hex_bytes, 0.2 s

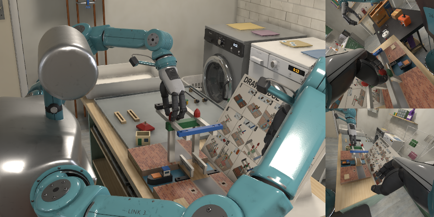R 216 380 711, -35 93 15, 40 0 92, 32, tips 15 23 124, 21 70 125, 4 70 125. L 31 483 1088, -1 100 1, -52 -1 86, 23, tips 15 -27 124, 21 -65 125, 4 -65 125. Base. Camera 673, 0 39 92, 100 -1 0

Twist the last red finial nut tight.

800800800800800800AB08008008008008008008008008008017F9800807806327C3A800800800800800800800800800800800800
